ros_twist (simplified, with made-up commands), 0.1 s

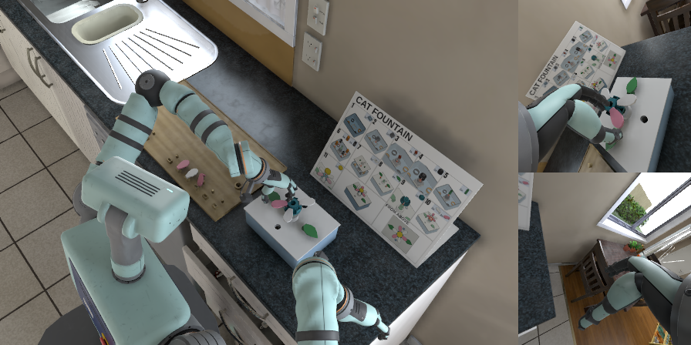R 365 -362 284, 0 0 -100, 64 -77 0, 81, tips 13 -10 103, 18 89 104, 3 90 105. L 465 27 172, -2 2 -100, -92 39 2, 45, tips 13 -10 104, 20 -68 106, 6 -68 106. Base. Camera 5 -535 1269, 35 48 -80, 81 -58 0

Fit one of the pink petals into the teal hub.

right_twist: {linear: {x: 0.000, y: 0.000, z: 0.000}, angular: {x: 0.00, y: 0.00, z: 0.00}}
right_gripper: {position: 0.081}
right_thumb: {thumb_x: 0.000, thumb_y: 0.000, thumb_z: 0.000}
right_index: {index_x: 0.000, index_y: 0.000, index_z: 0.000}
right_middle: {middle_x: 0.000, middle_y: 0.000, middle_z: 0.000}
left_twist: {linear: {x: -0.017, y: 0.008, z: -0.003}, angular: {x: 0.09, y: 0.31, z: -0.02}}
left_gripper: {position: 0.045}
left_thumb: {thumb_x: 0.000, thumb_y: 0.000, thumb_z: 0.000}
left_index: {index_x: 0.000, index_y: 0.000, index_z: 0.000}
left_middle: {middle_x: 0.000, middle_y: 0.000, middle_z: 0.000}
cmd_vel: {linear: {x: 0.000, y: 0.000}, angular: {z: 0.00}}
